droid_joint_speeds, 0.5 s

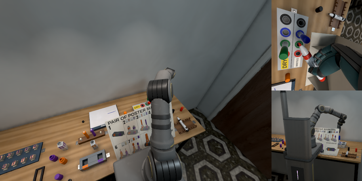R joints 14 41 -31 81 30 88 83, 439 -180 186, 29 72 -63, -66 -32 -68, 15, tips 12 23 104, 20 50 105, 6 51 105. Torso joints 586. Base. Camera 16 127 762, 67 -27 -69, -38 -93 0

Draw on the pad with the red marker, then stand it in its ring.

[-0.17, 0.01, 0.27, 0.19, 0.77, -0.21, 0.77, 1.00, 0.000, 0.000, 0.000, 0.000, 0.000, 0.000, 0.000, 0.000, 0.000, 0.000, 0.000, 0.000, 0.000]
